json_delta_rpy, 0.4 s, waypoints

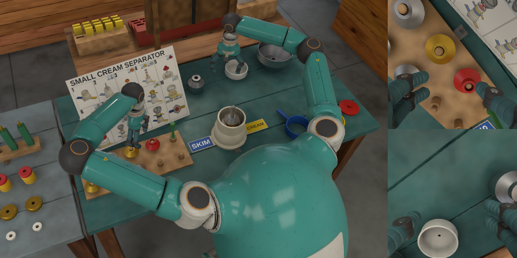R 610 -235 125, 0 0 -100, 63 77 0, 80, tips 0 -49 145, 12 48 146, -12 48 147. L 491 216 95, -1 0 -100, 64 -77 0, 58, tips 0 38 146, 12 -37 147, -12 -37 147. Base. Camera -264 448 1174, 51 -31 -80, -50 -87 2

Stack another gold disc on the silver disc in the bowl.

{"right": {"position": {"x": 0.4, "y": 0.1, "z": -0.6}, "grip": 0.64, "thumb": {"thumb_x": 0.0, "thumb_y": -0.3, "thumb_z": 0.0}, "index": {"index_x": 0.0, "index_y": 0.4, "index_z": 0.0}, "middle": {"middle_x": 0.0, "middle_y": 0.4, "middle_z": 0.0}}, "left": {"position": {"x": 9.9, "y": 34.4, "z": -21.9}, "rotation": {"roll": -0.1, "pitch": 0.0, "yaw": 0.1}, "thumb": {"thumb_x": 0.0, "thumb_y": 0.2, "thumb_z": 0.0}, "index": {"index_x": 0.0, "index_y": 0.7, "index_z": 0.0}, "middle": {"middle_x": 0.0, "middle_y": -0.3, "middle_z": 0.0}}, "base": {"forward": 0.0, "left": 0.2, "turn_left": 0.0}}
